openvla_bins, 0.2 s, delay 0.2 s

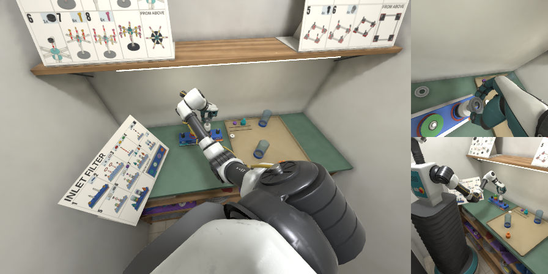R 11 -108 799, 0 64 77, 64 -59 49, 34, tips 15 20 124, 24 69 125, 7 70 125, -10 41 61, -21 40 55. Base. Head -38 50. Camera 720, 0 -64 -77

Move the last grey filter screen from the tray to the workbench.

128 131 132 128 128 128 52 128 128 128 128 128 128 128 128 128 128 128 128 128 128 128 128 128 128 128 128
